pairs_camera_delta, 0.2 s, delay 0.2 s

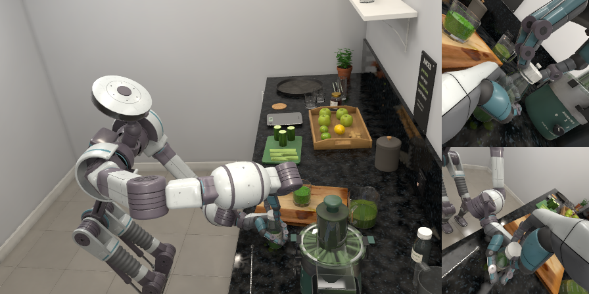R 194 243 1464, 11 87 48, -20 -45 87, 30, tips 15 31 153, 31 82 154, 6 80 154. L 227 347 1473, 48 56 -68, -88 30 -37, 0, tips 21 -43 151, 30 -70 153, 6 -59 151. Camera 1091, -11 -87 -48

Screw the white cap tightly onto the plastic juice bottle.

R: position x=+1 y=+0 z=-1 rotation rx=+0.2 ry=+1.2 rz=+0.8 grip=-15 thumb thumb_x=+18 thumb_y=+37 thumb_z=-13 index index_x=-2 index_y=-25 index_z=-9 middle middle_x=+0 middle_y=-11 middle_z=-4 | L: position x=+0 y=+0 z=+0 rotation rx=+0.1 ry=+0.1 rz=+0.0 grip=-1 thumb thumb_x=+2 thumb_y=-19 thumb_z=-6 index index_x=-1 index_y=+10 index_z=-3 middle middle_x=+0 middle_y=+1 middle_z=+0
